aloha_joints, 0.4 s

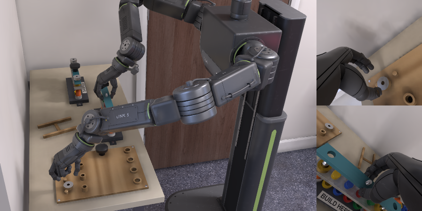R joints 108 34 -122 122 -130 65 -79, 493 -92 122, 1 0 -100, 100 0 1, 20, tips 13 23 104, 20 56 105, 6 56 105, -8 36 47, -18 35 43. L joints 93 35 -119 76 62 -42 66, 664 228 58, 0 1 -100, -100 -9 0, 38, tips 12 -14 104, 20 -64 106, 6 -65 105, -8 -33 55, -18 -33 49. Torso joints 705. Base. Camera 666 1125 856, -25 -81 -53, -96 27 4
[1.628, 0.619, -2.082, 1.320, 1.083, -0.731, 1.159, 0.47, 0.012, -0.014, 0.104, 0.020, -0.064, 0.106, 0.006, -0.065, 0.105, -0.008, -0.033, 0.055, -0.018, -0.033, 0.049, 1.891, 0.590, -2.133, 2.123, -2.262, 1.141, -1.371, 0.25, 0.013, 0.023, 0.104, 0.020, 0.056, 0.105, 0.006, 0.056, 0.105, -0.008, 0.036, 0.047, -0.018, 0.035, 0.043, 0.705, 0.000, 0.000, 0.000]

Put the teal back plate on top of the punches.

[1.629, 0.620, -2.083, 1.321, 1.082, -0.731, 1.160, 0.46, 0.012, -0.014, 0.104, 0.020, -0.064, 0.106, 0.006, -0.064, 0.105, -0.008, -0.034, 0.055, -0.018, -0.033, 0.049, 1.882, 0.590, -2.135, 2.122, -2.264, 1.137, -1.369, 0.07, 0.015, 0.048, 0.095, 0.018, 0.043, 0.101, 0.005, 0.044, 0.100, -0.008, 0.035, 0.047, -0.018, 0.035, 0.043, 0.705, 0.000, 0.000, 0.000]
